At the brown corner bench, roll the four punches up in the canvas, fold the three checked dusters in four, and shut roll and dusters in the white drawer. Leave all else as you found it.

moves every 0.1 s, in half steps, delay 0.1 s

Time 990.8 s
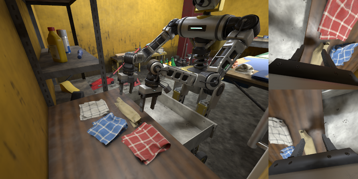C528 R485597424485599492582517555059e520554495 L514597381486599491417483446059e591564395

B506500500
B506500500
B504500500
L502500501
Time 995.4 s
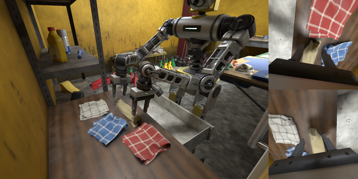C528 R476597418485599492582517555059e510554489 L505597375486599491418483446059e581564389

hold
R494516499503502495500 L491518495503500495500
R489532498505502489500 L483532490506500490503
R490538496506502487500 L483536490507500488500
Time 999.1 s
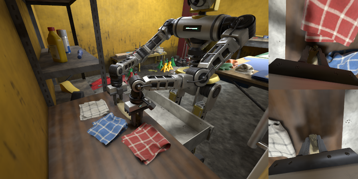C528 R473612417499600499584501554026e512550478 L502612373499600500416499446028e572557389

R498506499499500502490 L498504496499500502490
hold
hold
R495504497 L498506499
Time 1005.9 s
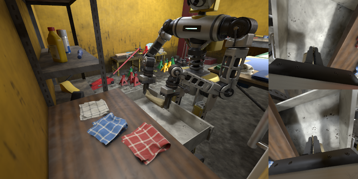C528 R519611447488599492584514552005e527570523 L547611402488599492416486447005e622582402

R535528524504500493500 L535530524504502493500
R533530523505500491500 L534530521504500493500
R531532522505502491500 L531530519506500494500
R530532520504502493500 L529532518506500494500
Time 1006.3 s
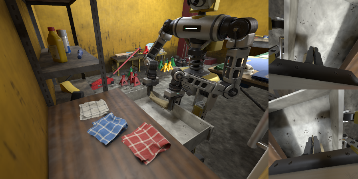C528 R527618452494600496585508552005e531571527 L554618407493600495415492447005e628582404

R528532519504500493500 L527532517504500493500
R520526513503500495500 L519526514504502493500
R514518508502500497500 L514518508
R507508504 L507508504501500498500
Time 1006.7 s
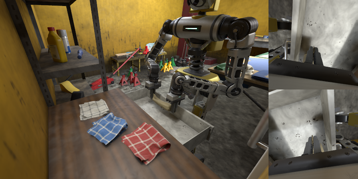C528 R532624455498600499585503552005e534571528 L559624411498600498415497448005e632582405

hold
L500498500
hold
hold
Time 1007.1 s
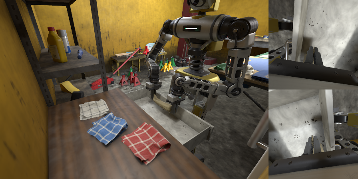C528 R533625456498600499585502552005e534571529 L560625411499600498415498448005e632582406

hold
hold
hold
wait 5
R505512503501500498500 L505510503501500498500
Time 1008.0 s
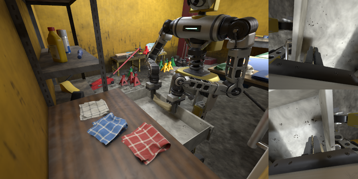C528 R533625456498600499585502552005e534571529 L560625411498600498415498448005e632582406

R510522506503500495500 L510522506502500497500e508500510
R512526507503500495500 L514528508505500496500
R511526509502500497500 L513526510505500496500
R511526509502500497500 L511526509
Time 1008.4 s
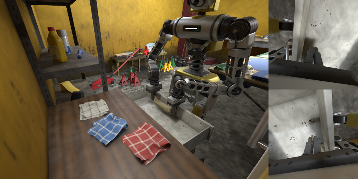C528 R535631457501600501585498552005e535572529 L563631413502600501415502448005e634582407

R510524506502500497500 L509522508502500497500
R507514504502500497500 L507514504
hold
R500498500 L502498501
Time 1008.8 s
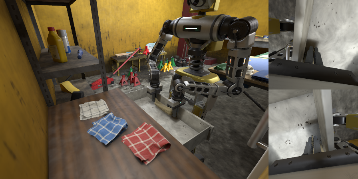C528 R537634458503600502585496552005e536573529 L564634414503600501415503448005e634581408

hold
hold
hold
hold
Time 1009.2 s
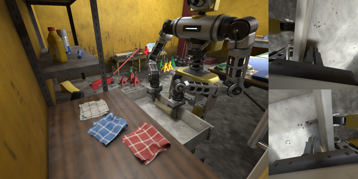C528 R537634458503600502585496552005e536573529 L564634414503600502415503448005e634581408

hold
hold
hold
R500502500 L500502500
R500506500 L500506500
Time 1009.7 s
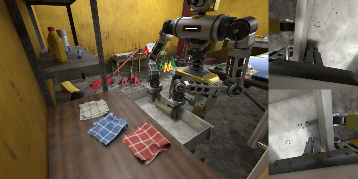C528 R537634458503600502585496552005e536573529 L564634414503600502415503448005e634581408

R502508501 L500508500
R502510501 L500508500
R501510498 L499510502
R501510498499500502500 L501510503502500501500
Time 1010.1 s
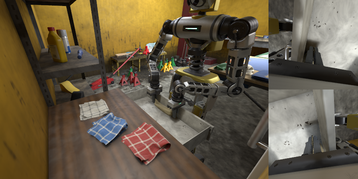C528 R537637458503600502585496552005e537573528 L564637414503600502415503448005e634581408

R500510500 L502510501
R502510501 L503510499
R500510500 L500510500
R500510500 L499510502
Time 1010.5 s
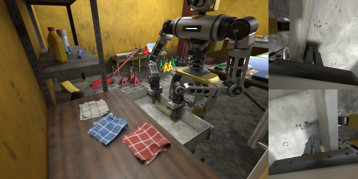C528 R537639458503600502585497552005e537573528 L564639414503600502415503448005e635581408

R500506500498500499490 L499508502
hold
hold
hold
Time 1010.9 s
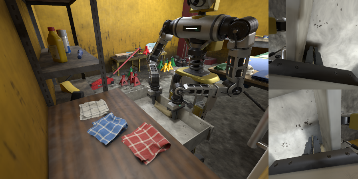C528 R537640458503600501585497552005e538573528 L564640414502600502415503448005e634581408

hold
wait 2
R500502500
hold
hold
